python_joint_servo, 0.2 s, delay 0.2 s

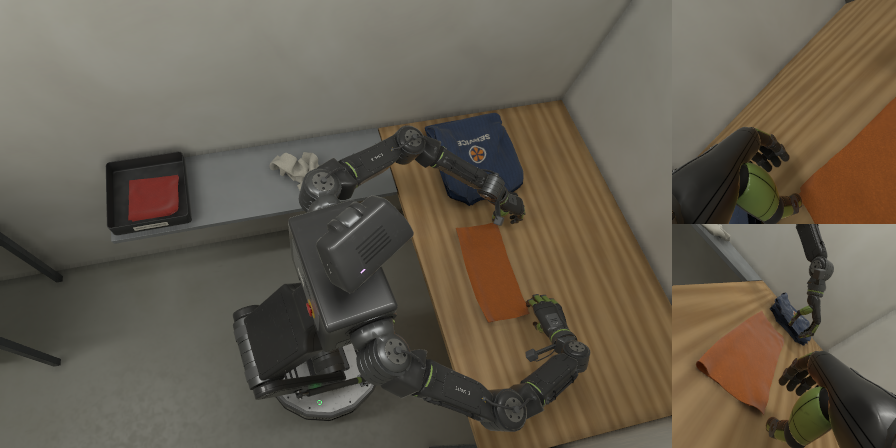R joints 65 39 -78 53 133 -57 -96, 597 -211 80, 21 24 -95, 11 96 27, 44, tips 15 17 124, 21 77 125, 4 76 125, -12 77 121, -28 79 109. L joints 80 22 -102 61 67 -37 34, 667 107 81, 3 0 -100, -94 33 -3, 45, tips 15 -17 125, 21 -77 125, 4 -77 125, -13 -77 122, -28 -79 109. Torso joints 444. Base. Camera -164 -340 1477, 19 39 -90, 94 -34 5
right.servo_j([1.141, 0.689, -1.361, 0.929, 2.319, -0.995, -1.682])
right.gripper.move(0.044)
right.move_thumb(0.015, 0.017, 0.124)
right.move_index(0.021, 0.077, 0.125)
right.move_middle(0.004, 0.076, 0.125)
right.move_ring(-0.012, 0.077, 0.121)
right.move_little(-0.028, 0.079, 0.109)
left.servo_j([1.396, 0.384, -1.778, 1.057, 1.174, -0.641, 0.590])
left.gripper.move(0.045)
left.move_thumb(0.015, -0.017, 0.125)
left.move_index(0.021, -0.077, 0.125)
left.move_middle(0.004, -0.077, 0.125)
left.move_ring(-0.013, -0.077, 0.122)
left.move_little(-0.028, -0.079, 0.109)
torso.move(0.444)
base.move(0.000, 0.000, 0.000)

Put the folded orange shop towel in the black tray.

right.servo_j([1.173, 0.663, -1.387, 0.931, 2.284, -0.986, -1.609])
right.gripper.move(0.048)
right.move_thumb(0.015, 0.015, 0.124)
right.move_index(0.021, 0.078, 0.125)
right.move_middle(0.004, 0.078, 0.125)
right.move_ring(-0.012, 0.078, 0.121)
right.move_little(-0.028, 0.080, 0.109)
left.servo_j([1.406, 0.466, -1.762, 1.181, 1.276, -0.629, 0.382])
left.gripper.move(0.048)
left.move_thumb(0.015, -0.015, 0.124)
left.move_index(0.021, -0.079, 0.125)
left.move_middle(0.004, -0.079, 0.125)
left.move_ring(-0.013, -0.079, 0.121)
left.move_little(-0.028, -0.081, 0.109)
